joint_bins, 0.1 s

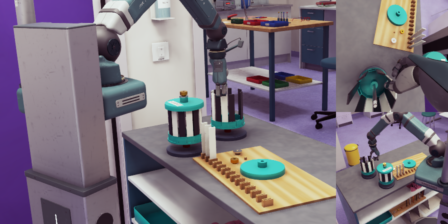R joints -1 48 85 47 154, 659 9 197, 53 27 -80, -71 -36 -60, 7, tips 16 37 124, 22 58 98, 4 61 103. Torso joints 767. Base. Camera -900 -1119 628, 71 65 -25, 66 -75 -6

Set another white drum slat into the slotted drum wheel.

133 121 141 121 115 19 128 128 128 128 128 128 128 128 128 128 128 128 128
